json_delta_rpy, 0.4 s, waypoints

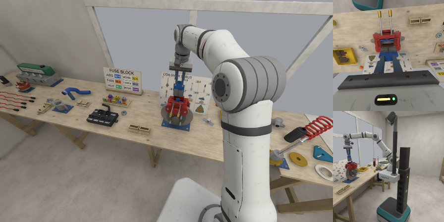R 508 413 395, 0 0 -100, -31 95 0, 21. Base. Head 31 48. Camera -8 191 765, 58 34 -74, 51 -86 0

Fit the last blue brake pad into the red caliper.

{"arm": {"position": {"x": 5.3, "y": -2.8, "z": -45.6}, "rotation": {"roll": 0.0, "pitch": 0.0, "yaw": -0.8}, "grip": 0.00}, "base": {"forward": 0.2, "left": 0.0, "turn_left": 0.0}}
